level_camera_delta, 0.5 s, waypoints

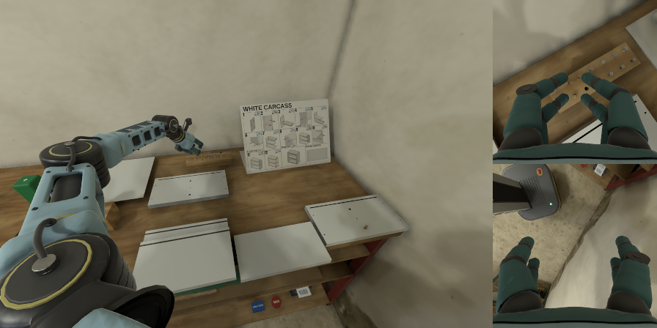R 357 366 13, 0 100 0, 77 0 63, 112, tips 19 -66 131, 19 66 131, -19 66 131, -19 -66 131. L -234 465 707, 20 81 55, 94 0 -35, 18, tips 19 17 131, 19 -17 131, -19 -17 131, -19 18 131. Base. Head 37 38. Camera 558, 0 61 79, 100 0 0

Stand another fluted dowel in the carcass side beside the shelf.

R500500500500500500500t500500500i500500500m500501500r500500500 L502532501501501500499t500499500i500501500m500500500r500500500 B500500500
